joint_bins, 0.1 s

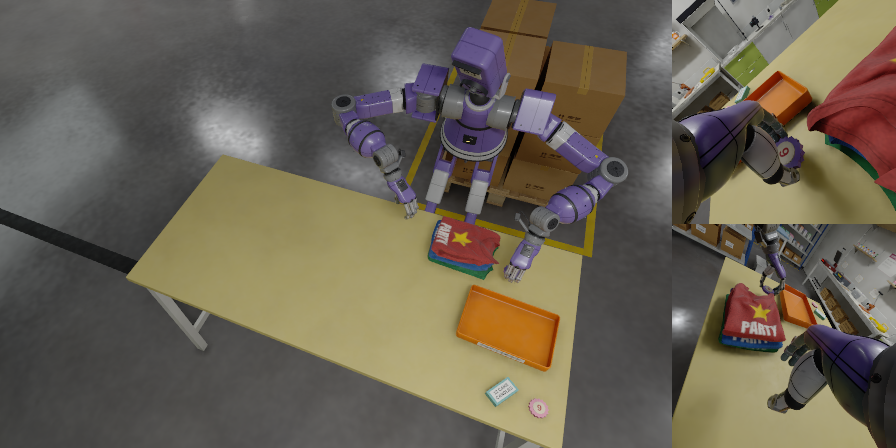R joints 103 67 -80 125 86 -54 -4, 431 -146 158, 0 0 -100, 50 87 0, 59, tips 15 10 125, 21 84 125, 4 84 126, -13 84 122. L joints 64 70 -53 115 49 -53 37, 494 280 58, 0 0 -100, -98 20 0, 52, tips 15 -13 125, 21 -80 126, 4 -80 126, -13 -75 122. Torso joints 421. Base. Camera 1439 72 1432, -53 -27 -80, -39 92 -5

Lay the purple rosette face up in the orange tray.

128 128 128 128 128 128 128 158 128 128 128 128 128 128 128 128 128 128 128 128 132 125 129 125 132 124 124 131 128 128 128 128 128 128 128 128 128 128 128 128 128 128 128 128
